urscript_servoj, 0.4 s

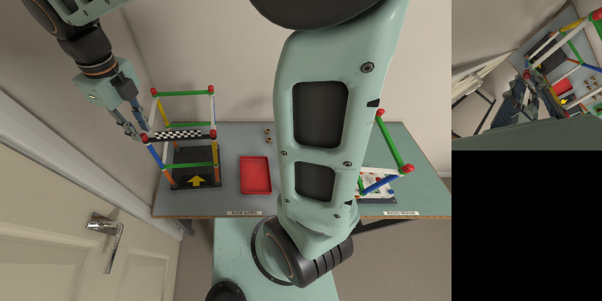R joints -25 18 34 97 -10 69 -6, 307 371 417, -1 0 -100, 92 -38 -1, 27. Torso joints 445. Base. Head 0 57. Camera -11 135 807, 54 0 -84, 0 -100 0
servoj([-0.4439, 0.3070, 0.5922, 1.6953, -0.1769, 1.1981, -0.0976])
rq_move(205)
set_torso([0.445])
set_base([0.000, 0.000, 0.0000])
set_head([-0.0017, 1.0015])

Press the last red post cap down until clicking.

servoj([-0.4428, 0.3024, 0.5930, 1.6951, -0.1746, 1.2023, -0.0986])
set_head([-0.0027, 0.9998])
